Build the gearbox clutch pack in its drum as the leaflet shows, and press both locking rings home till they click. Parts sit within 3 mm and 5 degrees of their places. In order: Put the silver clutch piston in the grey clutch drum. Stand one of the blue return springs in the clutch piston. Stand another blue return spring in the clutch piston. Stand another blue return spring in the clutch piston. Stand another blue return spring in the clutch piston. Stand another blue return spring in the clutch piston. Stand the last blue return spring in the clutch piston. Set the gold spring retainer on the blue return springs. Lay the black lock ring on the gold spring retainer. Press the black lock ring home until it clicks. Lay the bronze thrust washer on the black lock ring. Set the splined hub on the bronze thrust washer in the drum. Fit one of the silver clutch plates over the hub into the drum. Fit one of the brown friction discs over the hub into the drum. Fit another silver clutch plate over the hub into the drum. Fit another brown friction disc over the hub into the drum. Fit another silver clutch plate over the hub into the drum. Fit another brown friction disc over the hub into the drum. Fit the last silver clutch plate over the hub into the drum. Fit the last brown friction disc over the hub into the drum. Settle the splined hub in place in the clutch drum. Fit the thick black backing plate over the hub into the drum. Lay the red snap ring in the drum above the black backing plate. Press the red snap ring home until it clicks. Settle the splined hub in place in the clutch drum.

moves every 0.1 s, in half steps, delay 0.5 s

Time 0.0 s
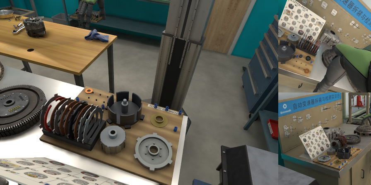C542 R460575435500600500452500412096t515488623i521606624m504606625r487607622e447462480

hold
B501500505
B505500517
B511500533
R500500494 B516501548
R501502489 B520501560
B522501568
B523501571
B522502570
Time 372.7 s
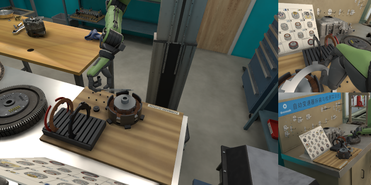C542 R472628383526589461414503449002t517533607i519557607m507544570r490541562e477574488

R510494499521504501500
R511494497519504500500
R508496498
hold
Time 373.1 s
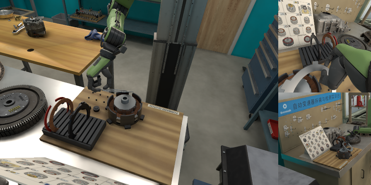C542 R472627382521594474411507455002t518533607i519557607m507544570r490541562e480578480

hold
hold
R504504493507496500500
R505508487513492501500
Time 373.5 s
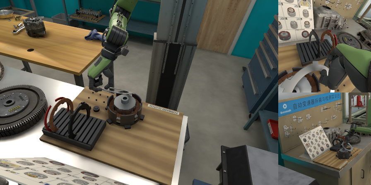C542 R473626382520597485410512459002t518533607i519557607m507544570r490541562e483580475

R507510481518490501500
R509510480519490500500
R511508481517490498500
R512506484514488499500
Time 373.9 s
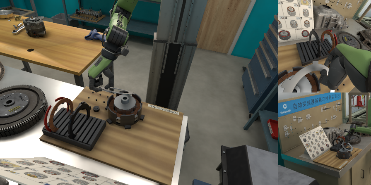C542 R473626382520597485410512459002t518533607i518558608m507544570r490541562e484581474

R511506486513490498500
R510508487511492497500
R507512488508492498500
R505512491505494499500t500503499i500496499
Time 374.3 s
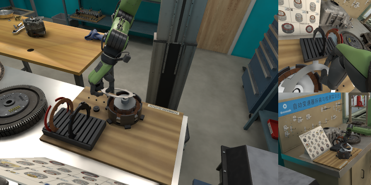C542 R475628379520598500413518454002t518534606i518558608m507544570r490541562e487583466

R504512493505496499500
R504514493505496499500i501496498
R506514494504496498500t500502500i501495497
R506512494503496499500i501496497
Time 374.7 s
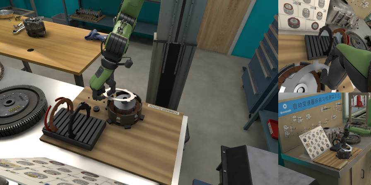C542 R477630376521597510417523450001t518535605i518558608m507544570r490541562e490584459

R502506497503496499500
hold
hold
R499500502
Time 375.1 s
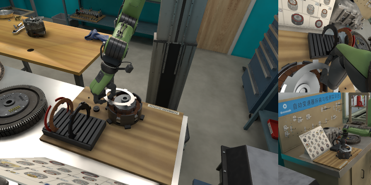C542 R478633375522596515419527448000t518536605i518557609m507544570r490541562e492584455

hold
R497500501
hold
R497500501
hold
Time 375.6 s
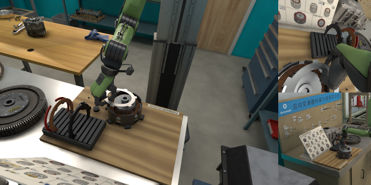C542 R479634374522596517420528447000t517536605i518557609m507544570r490541562e493584454

hold
R498504499
R498510499502498501500
R498512499
R498512499502498501500
R498512499502498501500
R498512499502498501500
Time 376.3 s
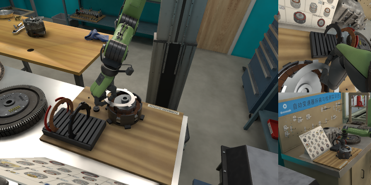C542 R479635374522596517420528447000t517536605i518557609m507544570r490541562e493584454

R498510499502498501500m500500499
R498510499503498499500i501495497r500501499
R498506499502498501500t501504499i501494498m500500498r500501498
Ri501495498m500500497
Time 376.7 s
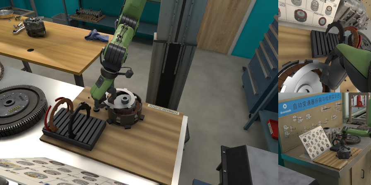C542 R479637374522596519421529446000t517536604i518558609m507544570r490541562e493584453

R501500503t501505498i501495498r500501498
Rt501504498i501494497r500501498
Rt500503499i500495498r500500499
Rt500499500i500498499r500499500
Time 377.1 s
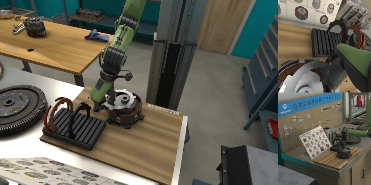C542 R478640374522595521422530445000t517536605i519555607m507544569r490541561e494584452

Rt500497501i500501500m500500501r500499501
Rt500495501i500503500
Rt500495501i500504500r500500501
Rt500495501i500505500
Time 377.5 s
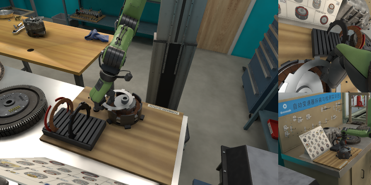C542 R478640374522595521422530445000t518541604i519554607m507544566r490542559e494584452

R501498498500500500500t499487501i498515499m500500503r500499503
Rt499489501i498517499m500500505r500499504
Rt499491501i498515499m500500506r500499505
R500500500i498509499
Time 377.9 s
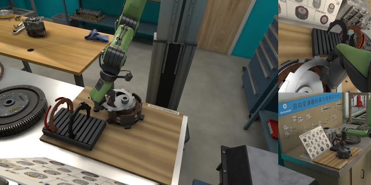C542 R478640374522595521422530445000t518537604i519556607m507544567r490541559e494584452

Ri499501500r500500502
Ri500496501r500500501
Ri501494501m499500501
hold
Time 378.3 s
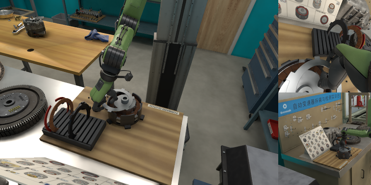C542 R478640374522595521422530445019t517524606i517574607m507544572r490540564e494584452

R502498501
R503494502
R504494505i500499500
R506496506
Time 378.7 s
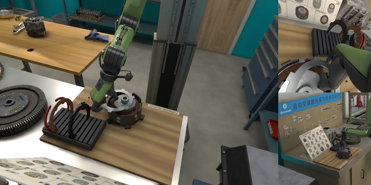C542 R478640374522595521422530445021t517523606i516574607m507544573r490540566e494584452

R508498507i500498500
R510500506
R510500506498500499500
R509500508i500498500
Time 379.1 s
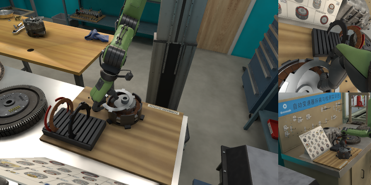C542 R479639374522595521422530445020t517523606i517572608m506544574r490540566e494584452

R508496507
R502490501i500499500
R499478495502500501500
R497462494503500502500i500501500
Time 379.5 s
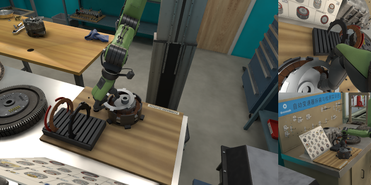C542 R480639375522595521422530445020t517523606i517572608m506544574r490540566e494585453

R498454496503500502500
R498452499503500502500
R500460500
R500480500502498501500
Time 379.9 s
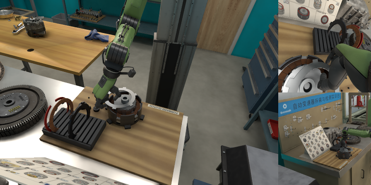C542 R481638376522595520422530445019t517523606i517570608m506544574r490540566e494585455

hold
R500500500500500500500
R500500500
hold
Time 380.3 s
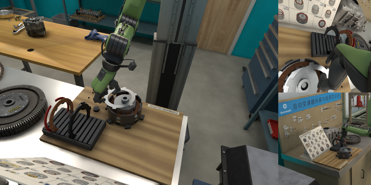C542 R480628375521595522422530445019t517523606i517571608m506544574r490540566e493584452

Rt500499501i500501502
Rt501495509i499508510
Rt502482516i498521516
Rt499472515i498527513
Rt500472508i500521506
Rt498482501i500513499
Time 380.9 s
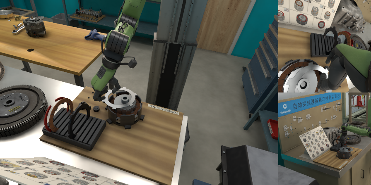C542 R480627375520595523422530445019t517523606i517571608m506544574r490540566e493584452

Rt498492499i501506499
hold
hold
hold
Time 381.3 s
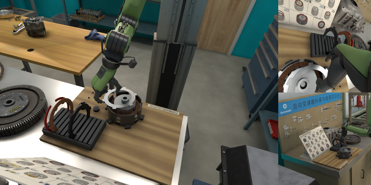C542 R480627375520595523422530445047t518506622i515592624m506544574r490540566e493584452

B500500503
B500500513
B500500527
R501500498 B500500542
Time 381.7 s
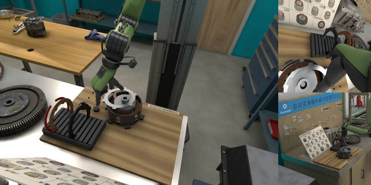C542 R480627375520595523422530445071t515488623i515604624m506544574r490540566e493584452

R504500498 B500500554
B500500563
B500500570
B500500574
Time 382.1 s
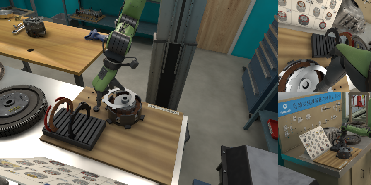C542 R484627373520595523424530442071t515488623i515605624m506544574r490540566e494584449

B500500575
B500500573
B500500569
B500500561
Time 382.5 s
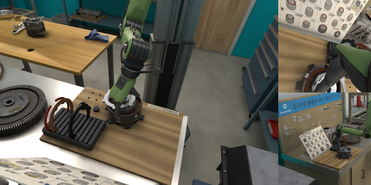C542 R501627362516595526434530431071t515488623i515605624m506544574r490540566e498584441

R500500500 B500500551
B500500538
B500500525
R498500501 B500500511
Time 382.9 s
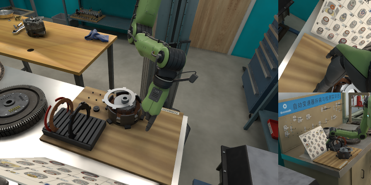C542 R528627351510595529450530419071t515488623i516605624m506544574r490540566e508584428

hold
hold
hold
hold
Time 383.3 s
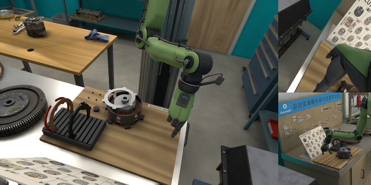C542 R547627348505595530462530412071t515488623i516605624m506544574r490540566e516584419

hold
R496506509495480503500t500507501i500493501
R491512518489458506500t500511501i500488501
R489516526484444508500t500513501i500488501
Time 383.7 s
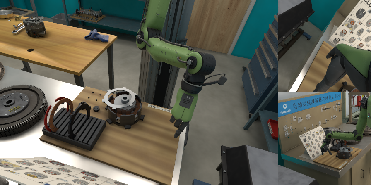C542 R548627347505595530463530412071t515488623i516605624m506544574r490540566e517584419

R489518531482440509500t500513500i500493499
R488520533481438512500t500512500i500491499
R490520532481438515500t500513500i500490500
R489518535481438515500t500513500i500488500
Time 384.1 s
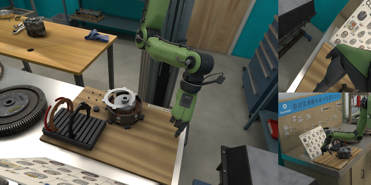C542 R547628348501596528472527408065t515492624i516599626m506544574r490540566e516584420

R489516540480440517500t500511500i500488500
R488514542481440519500t500509500i500488500
R489514544479440520500t500508500i500488500
R490512546477440521500t500508500i499495500
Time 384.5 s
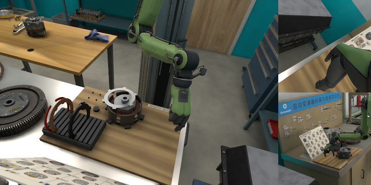C542 R543632354484598512513514402042t515508624i516586625m506544574r490540566e508585432

R488512547478442523500t500503500i499495500
R485512546476444524500t500503500
R484514547474444525500t500502499i500494499
R485514549473444525500t501511498i502488497m500500498r500500498
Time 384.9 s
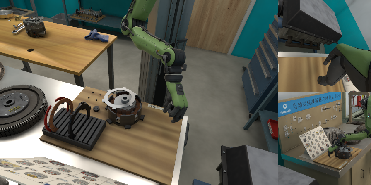C542 R540635361471595487554505416022t515521624i516572626m506544574r490540566e500582446

R483512549471446526500t500501500i500501500m501500500r500500501
R480510553468448526500i499504501m500500501r500500501
R475508556466448526500m500500501r500500501
R470504556466450529500
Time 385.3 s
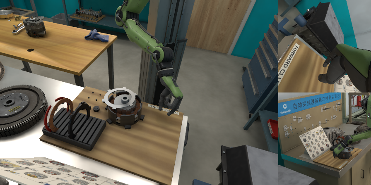C542 R537637370467584458584505445013t515526624i515566626m506544574r490540566e492577458

R466498556464452530500i500501500
R464496557465452532500
R460494557463454533500
R453492553463454533500
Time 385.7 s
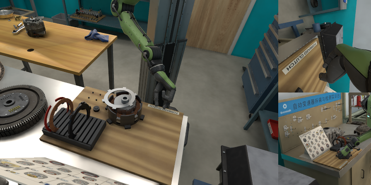C542 R534639380475566429597514479010t515529624i515564625m506544574r490540566e486570469

R447492550462454531500
R439492547461454529500
R435492545463458528500
R450494530473470521500
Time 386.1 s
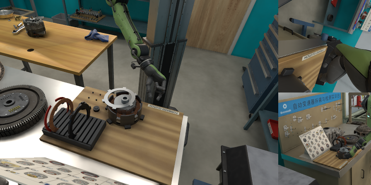C542 R526637393495537407592538510011t515528624i515565626m506544574r490540566e477558478

R471498517483484511500
R484500508490492507500
R489500506494496505500
R491500505496496505500
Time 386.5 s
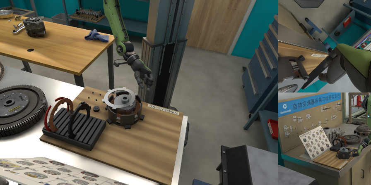C542 R516634402519515403577559524011t515528624i515565626m506544574r490540566e470550478

R489500506495496503500
R478498509490490507500
R461496516484482513500
R439494522474476520500
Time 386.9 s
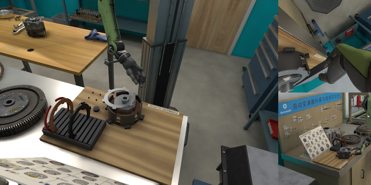C542 R510633406530505405569568525011t515528624i515565626m506544574r490540566e467547476

R423494524468470526500
R413496518465470532500
R409496507462470535500
R411498485459470539500
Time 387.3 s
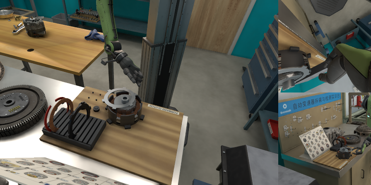C542 R506633407536501407564573525011t515528624i515565626m506544574r490540566e466546475

R418498468460474541500
R436502454462480535500
R454504454468486530500
R475504470480492517500
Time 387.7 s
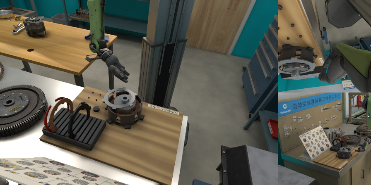C542 R490631412556490418542589518011t515528624i515565626m506544574r490540566e462543470

R493502490492498506500
hold
hold
R500500500
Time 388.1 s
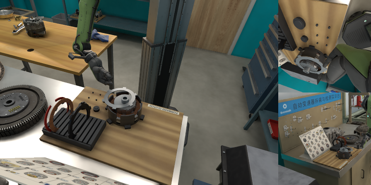C542 R475631406573487433515599496011t515528624i515565626m506544574r490540566e461545461

hold
R499504498501502502500
R499512498502504504500
R499516498505506504500
